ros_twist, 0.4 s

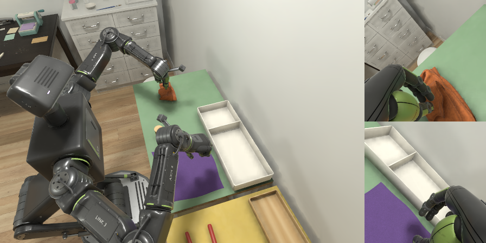R 465 -180 918, 0 0 -100, 98 22 0, 32, tips 15 23 124, 23 70 125, 6 71 125, -10 40 66, -21 39 60. L 457 310 854, 0 0 -100, -15 -99 0, 1, tips 15 -44 125, 23 -57 125, 6 -62 125, -10 -40 66, -22 -39 60. Base. Camera 315 -593 1619, 15 63 -76, 96 -29 -5

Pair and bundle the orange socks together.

right_twist: {linear: {x: 0.000, y: 0.000, z: 0.000}, angular: {x: 0.00, y: 0.00, z: 0.00}}
right_gripper: {position: 0.032}
right_thumb: {thumb_x: 0.000, thumb_y: 0.000, thumb_z: 0.000}
right_index: {index_x: 0.000, index_y: 0.000, index_z: 0.000}
right_middle: {middle_x: 0.000, middle_y: 0.000, middle_z: 0.000}
right_ring: {ring_x: 0.000, ring_y: 0.000, ring_z: 0.000}
right_little: {little_x: 0.000, little_y: 0.000, little_z: 0.000}
left_twist: {linear: {x: 0.005, y: -0.021, z: -0.017}, angular: {x: 0.06, y: -0.02, z: -0.08}}
left_gripper: {position: 0.046}
left_thumb: {thumb_x: 0.000, thumb_y: 0.062, thumb_z: 0.000}
left_index: {index_x: 0.000, index_y: -0.050, index_z: 0.000}
left_middle: {middle_x: 0.000, middle_y: -0.043, middle_z: 0.000}
left_ring: {ring_x: 0.000, ring_y: 0.000, ring_z: 0.000}
left_little: {little_x: 0.000, little_y: 0.000, little_z: 0.000}
cmd_vel: {linear: {x: 0.000, y: 0.000}, angular: {z: 0.000}}
